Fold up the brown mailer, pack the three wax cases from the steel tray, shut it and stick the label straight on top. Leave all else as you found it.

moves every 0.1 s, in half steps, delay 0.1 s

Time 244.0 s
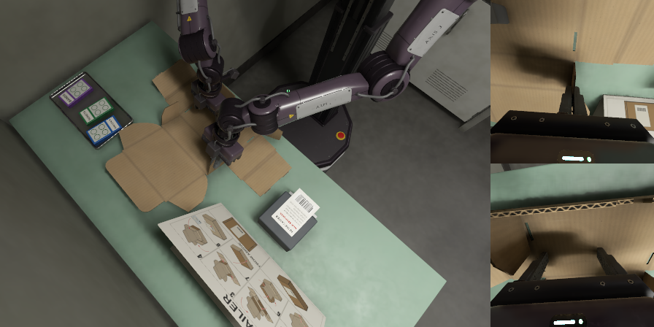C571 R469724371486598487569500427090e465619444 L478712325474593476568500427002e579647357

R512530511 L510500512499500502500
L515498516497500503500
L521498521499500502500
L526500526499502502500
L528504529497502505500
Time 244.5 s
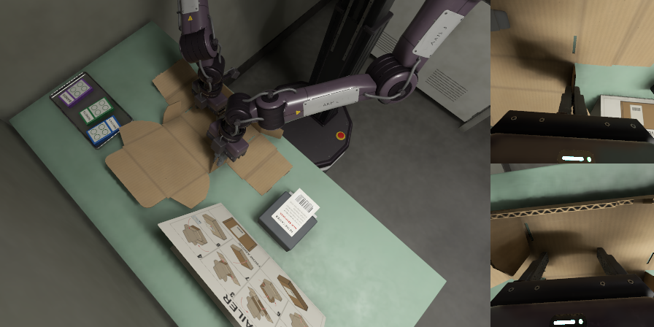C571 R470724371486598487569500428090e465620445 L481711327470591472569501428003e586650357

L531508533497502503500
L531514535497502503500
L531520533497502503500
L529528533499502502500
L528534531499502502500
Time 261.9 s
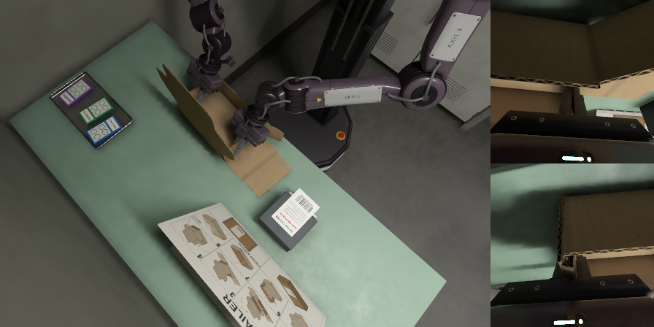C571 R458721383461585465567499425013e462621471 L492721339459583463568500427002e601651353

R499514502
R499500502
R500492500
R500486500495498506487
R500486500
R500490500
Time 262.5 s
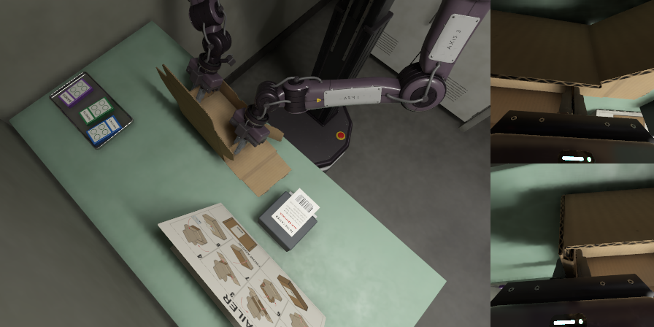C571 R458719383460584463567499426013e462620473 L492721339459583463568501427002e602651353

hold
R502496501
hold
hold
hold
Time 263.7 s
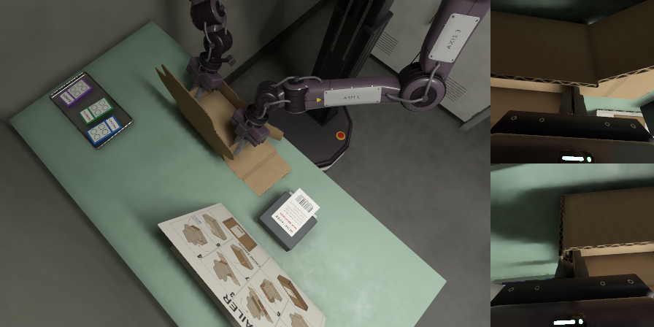C571 R457719383458583464566501425009e461620472 L492721339460583463568500427002e602651353

R504520499
R504522501
R504524501499498498500
hold
hold
R499500498500500500500
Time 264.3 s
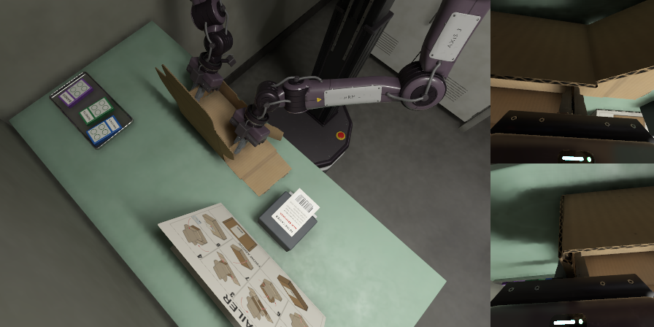C571 R457719383458583463566500425009e462620472 L492721339459583463568500427002e601651353

hold
hold
hold
hold
R504500501500500500490
hold
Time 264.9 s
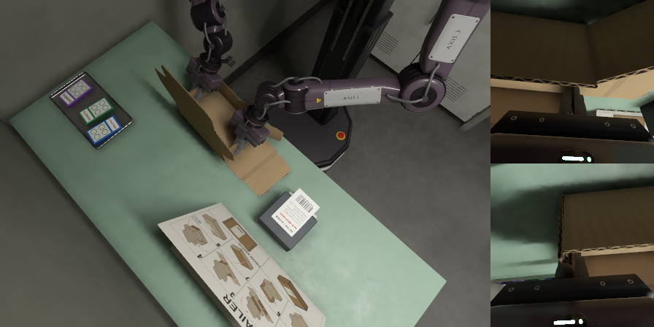C571 R457719382458583463566500425009e462620472 L492721339460583462568500427002e602651353

hold
hold
R502504501
R504516501499498498500
R506526500501496498500
R507530502
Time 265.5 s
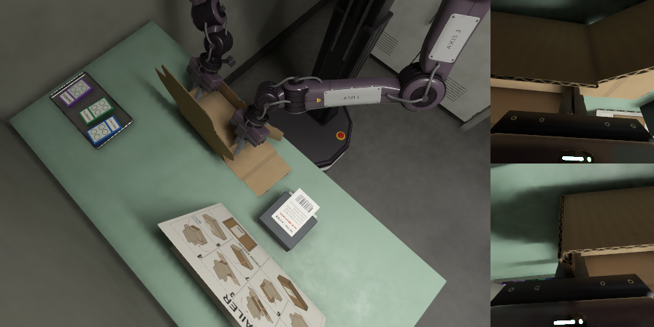C571 R457719382458583463566500425008e462620472 L492721339460583462568500427002e601651353

R507534502
R507536502
R507538502
hold
hold
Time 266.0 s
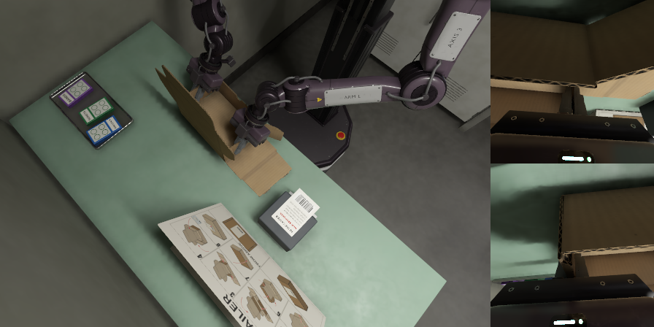C571 R457719382457583463566500425008e462621472 L492721339460583462568500427002e601651353

R507536502501498498510
R507534502501498498505
hold
R507538502
R505536503501498498500
R502530501
hold
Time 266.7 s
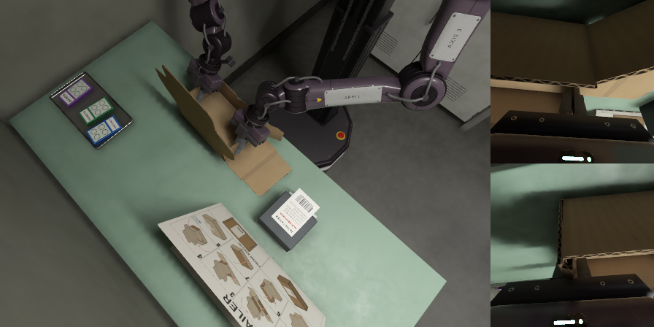C571 R458721383461585464567499426014e462621472 L492721339459583462568500427002e601651353

hold
R500514500
R500502500
R500492500
R500486500495500506487e496490501
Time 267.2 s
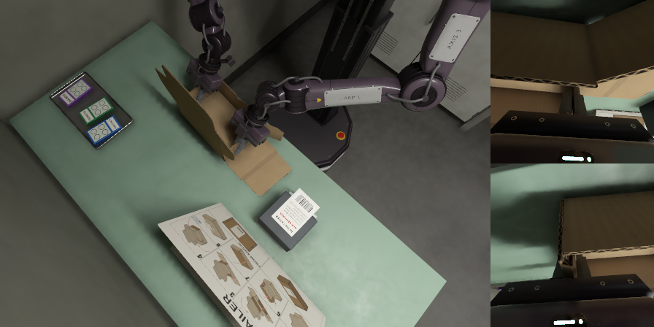C571 R458720383461585464567499426013e462621473 L492721339460583462568500427002e602651353

R500488500
R500490500
hold
R502496499
hold
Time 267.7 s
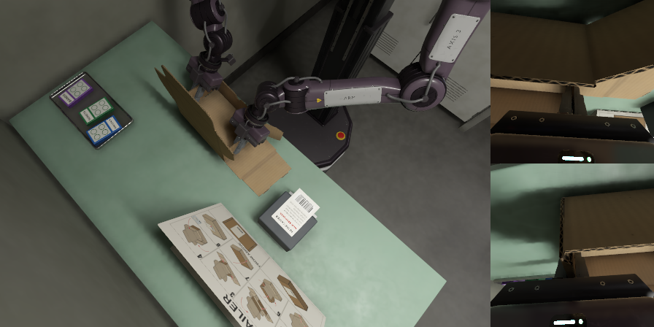C571 R457719383458583464566501425009e461620472 L492721339459583463568501427002e602651353

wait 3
R504498499498498499506
R504502499
R504508499
R504512499
R504514499
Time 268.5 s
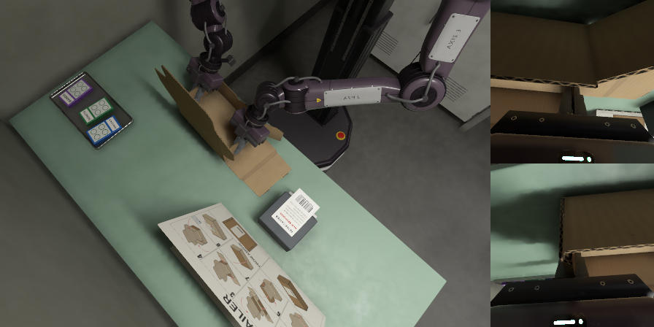C571 R458719383458583464566500425009e462620472 L492721339460583462568500427002e602651353

R504520499
R504522501
R504524501
hold
hold
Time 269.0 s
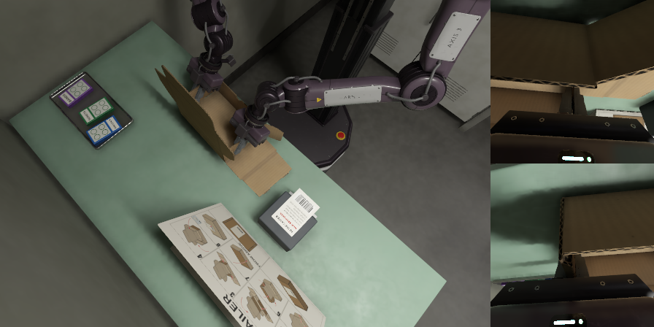C571 R457720383458583463566500425009e462620472 L492721339460583462568500427002e601651353

R499500498500500500500
hold
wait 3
R502500501500500500490
hold
hold
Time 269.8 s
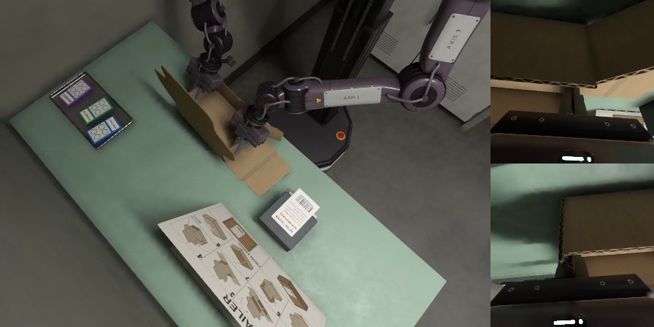C571 R457720382458583463566500425009e462620472 L492721338460583462569500427002e602651353

R502500499
R502504499
R504516501
R505526503501498498500
R505530503
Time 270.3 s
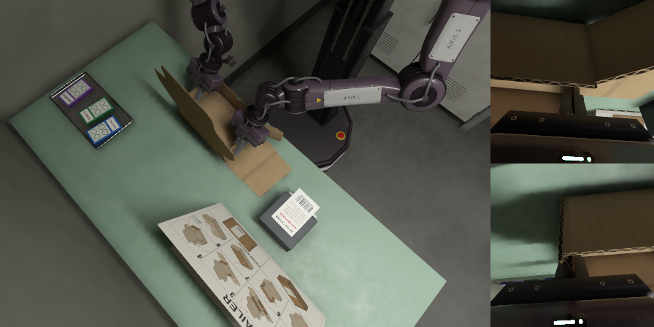C571 R457720382458583463566500425008e462620472 L492721339460583462569500427002e601651353

R506534505
R506536505
R506538505
hold
hold
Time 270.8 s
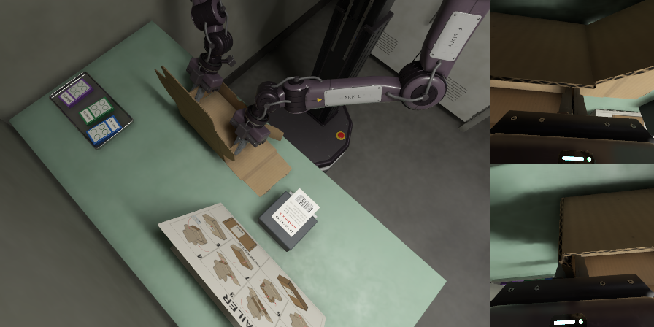C571 R457720382458583463567500425008e462621472 L492721339460583462569500427002e601651353

R506534505501498498510
R506532505501498498505
R506534505
R505538503
R505540503
R503534503
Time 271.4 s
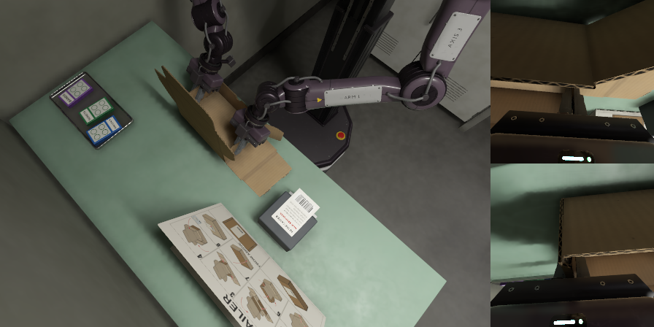C571 R458721382460584463567500426013e462621472 L492721339460583462569500427002e601651353

hold
hold
R501516502
R499502502
R501494502e496492501
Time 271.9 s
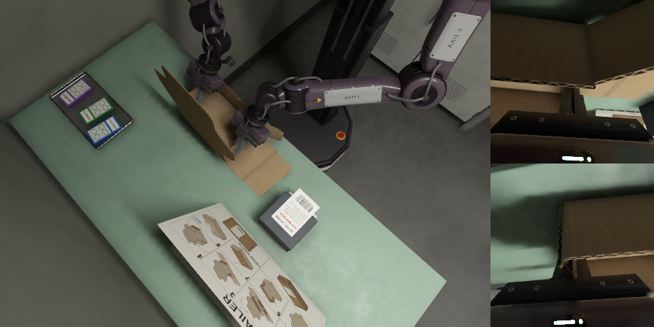C571 R458721382462585464567499426013e462621472 L492721339460583462569500427002e601651353

R501488502496500507487
R501488502497500505500
R500490500
hold
hold
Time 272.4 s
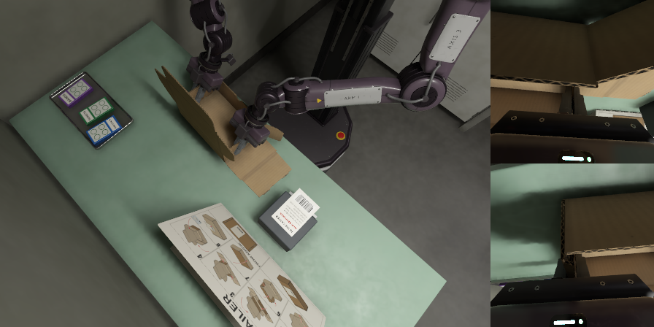C571 R458719383459584464567501425009e462620473 L492721339459583463569501427002e602651353

R504496499
hold
R504496499
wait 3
R504496499
hold
hold
R504498499496498499506
R504502499
R504506499
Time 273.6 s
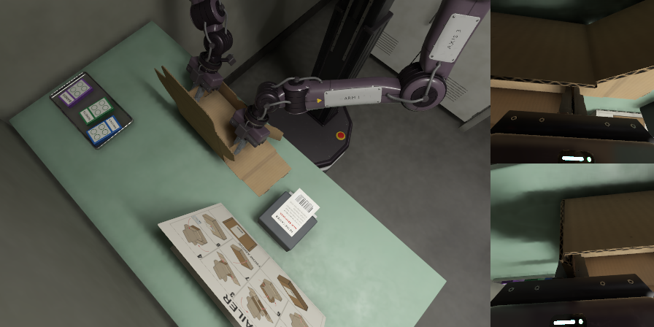C571 R458719383458584464567501425008e462620473 L492721339459583463569501427002e602651353

R504510501498498499500
R504514501
R504516501
R504520501
R504522501
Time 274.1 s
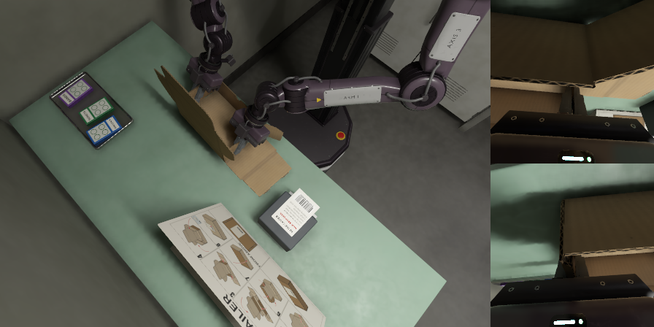C571 R457720383459583463567500426009e462620473 L492721339460583462568500427002e601651353

hold
hold
R499500498500500500500
hold
hold
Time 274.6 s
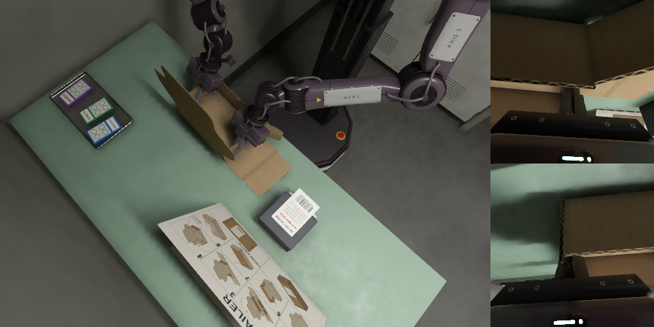C571 R457720382459583463567500426009e462620473 L492721338460583462569500427002e602651353

hold
hold
R502498501
hold
hold
hold
R502500499500500500490
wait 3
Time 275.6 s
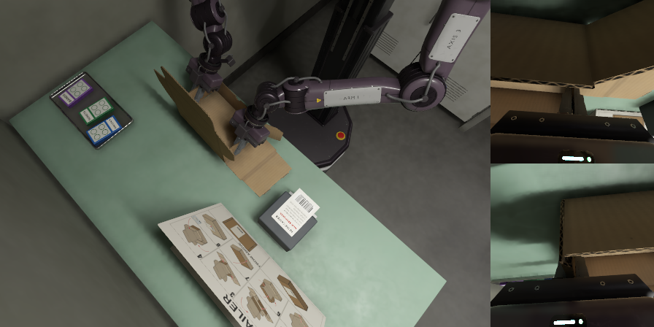C571 R457720382459583463567500426009e462620473 L492721338460583462569500427002e602651353

hold
R505510503
R506522505
R506528505499500498500
R506530505
R506534505
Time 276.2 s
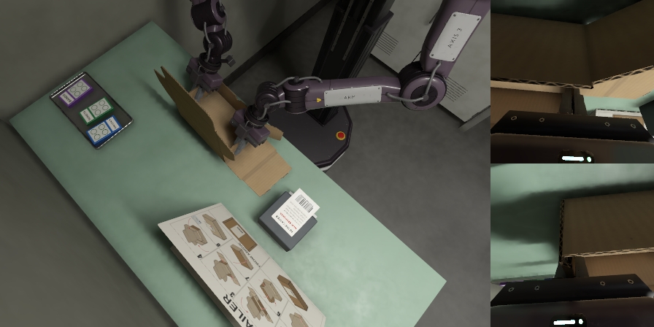C571 R457720382459583463567500426008e462621473 L492721338460583462569500427002e601651353

R506536505
hold
hold
R506532505502500499510
R506530505502500499505
R506532505
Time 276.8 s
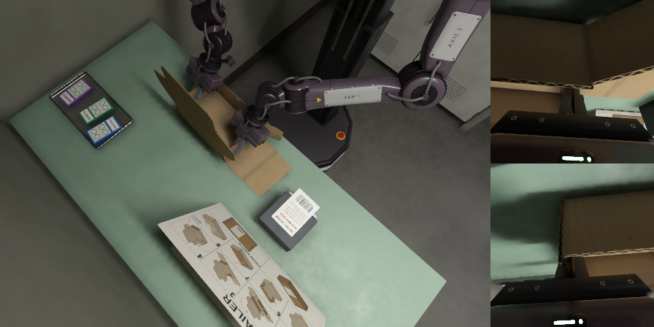C571 R457720382458583463567500426008e462621473 L492721339460583462569500427002e601651353

R506536505
R506538505
hold
R506540505
hold
hold
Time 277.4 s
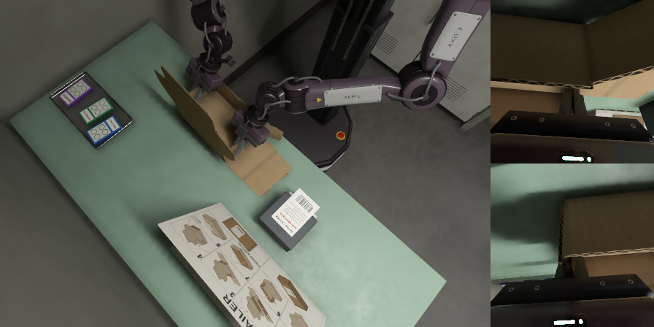C571 R457721382459584463567500426013e463621472 L492721339460583462569500427002e601651353

hold
R503528503497500505500
hold
hold
R501514504
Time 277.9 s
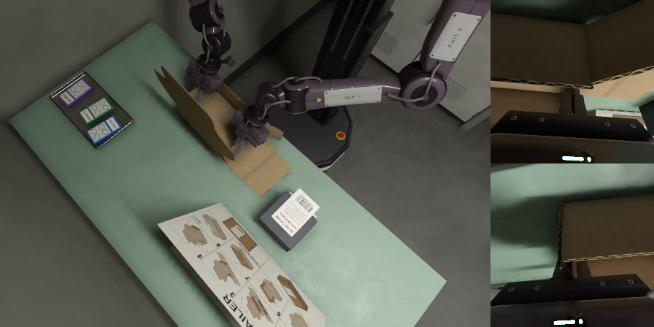C571 R458721383461585464567499426013e463621472 L492721339460583462569500427002e601651353

R501502504
R502496501
R502492501495500506487
R503492503
R501496502
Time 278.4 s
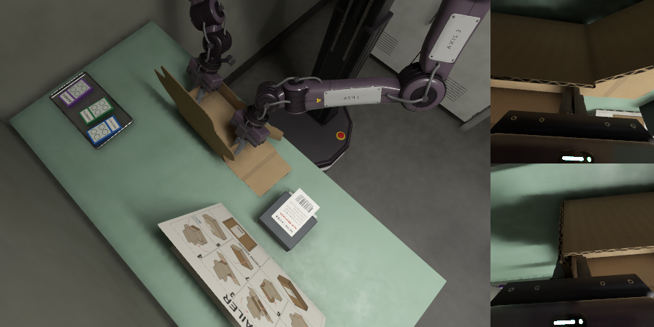C571 R458720383460584463567499426014e462621474 L492721339460583462569500427002e602651353

hold
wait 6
R501500498
R501502498
hold
hold
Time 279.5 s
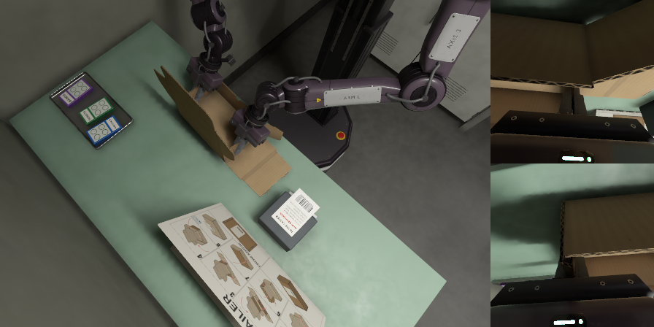C571 R458720383459583463567500426008e462621474 L492721339460583462569500427002e602651353

R504502499500500500507
hold
R504506499
R504510499
R504516499
R504522499
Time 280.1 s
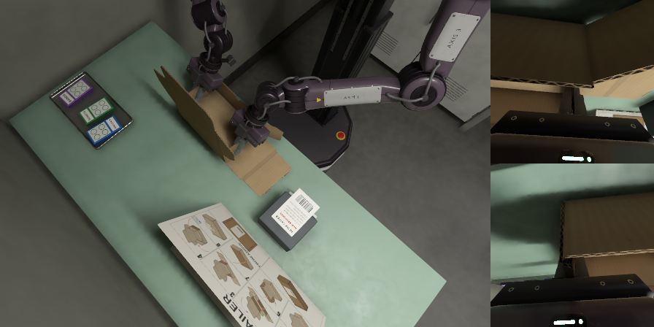C571 R458720383459583463567500426009e462621473 L492721339460583462568500427002e601651353

R502528499e502506485
R502532499499500498507
R504534499
R502534499
R502532499500500500507
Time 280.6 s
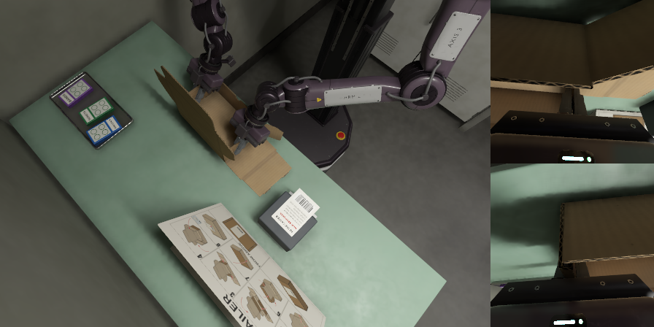C571 R458721383459584463567500426010e462621472 L492721339459583462568500427002e601651353

hold
hold
hold
R502520501498500501490 L502504501502500499520
R504512501 L502500499
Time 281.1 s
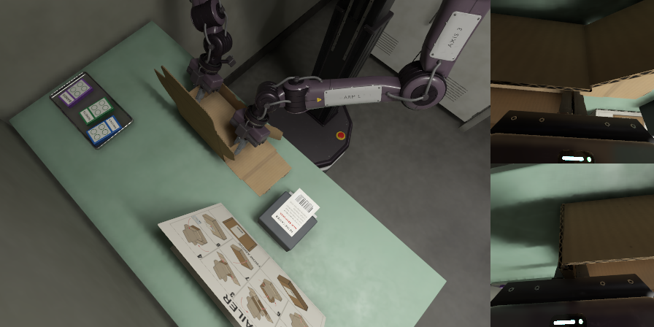C571 R458721383460584464567500426009e462621472 L492721339459583462568500427002e601651353

L504498499
R504510501 L504494499
L502492501
L503490503502500499500
L508478506
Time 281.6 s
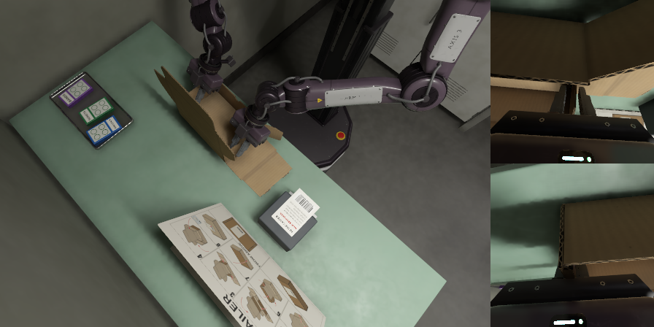C571 R458721383460584464567500426009e462621473 L493719339460584463568501427022e602651353

L514462511500500500478
L522446517502500499500
L532436522505500496500
L540446530517502489500
L550462533529504479500
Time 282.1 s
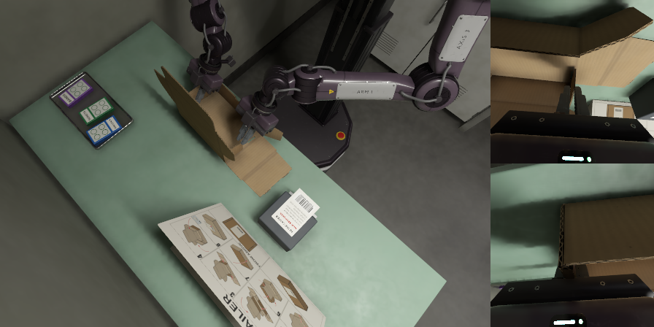C571 R458721383460584464567500426009e462621473 L499705344463588469568503427000e610653357

L558476533532504476500
L562486534531502476500
L573498541527502477500
L581504547521502479500
L571506542514502483500
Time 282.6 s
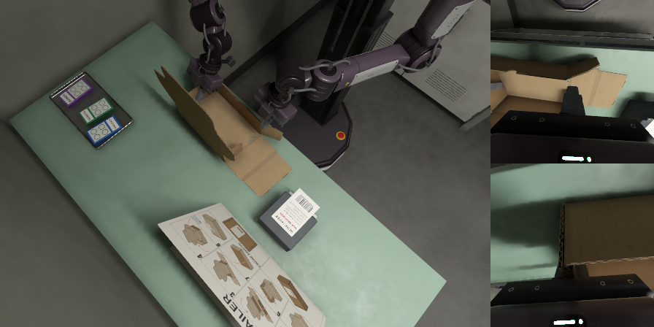C571 R458721383460584464567500425009e462621473 L518702354482598494567508426000e610658390

L551506531509500489500
L527506519507500494500
hold
L501500502
hold
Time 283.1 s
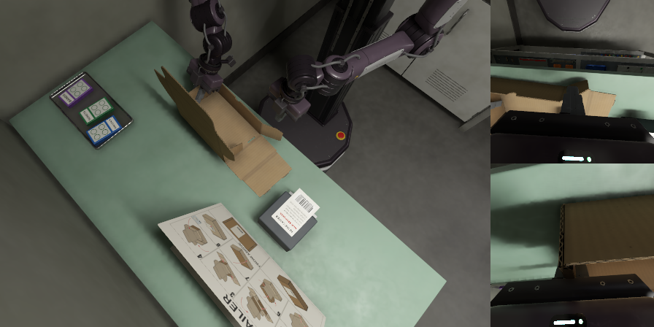C571 R458721383460584464567500425009e462621473 L525703359487599499567508426000e612657396

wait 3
L501500502
hold
L501500502
hold
hold
L502516499
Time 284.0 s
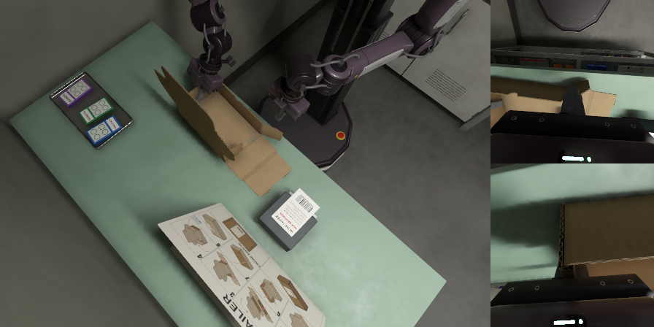C571 R458721383460584464567500425009e462621473 L524703359487599499567508426000e612657396

L502538501
L502564501
L500580500499500498500
L502570499
L501546496e500502471
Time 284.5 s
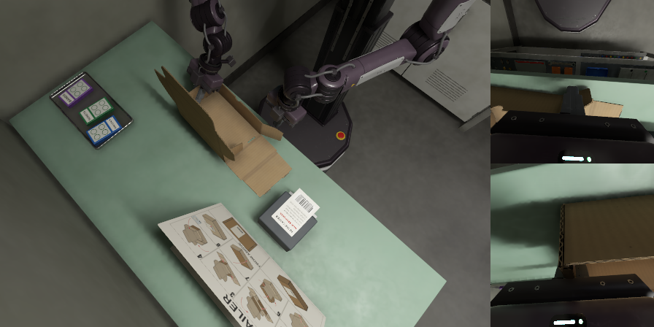C571 R458721383460585464567500425009e462621473 L524718359489599499567507426000e615658388

L496522478
L489504457
L484500453
L479498458
L475498464
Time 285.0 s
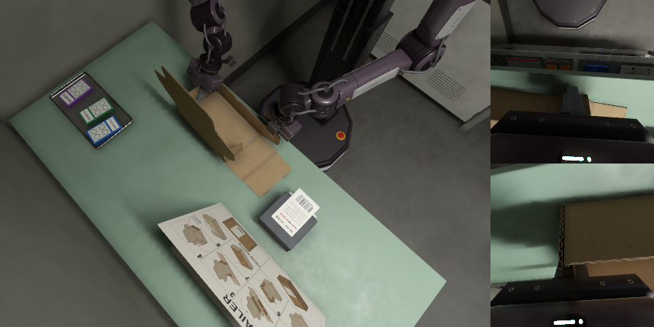C571 R458721383460584464566500425009e462621473 L522723350488599499567507426000e609659384

L470498469
L464498477
R502510501497496503500 L456498486
L450498500
L450498513
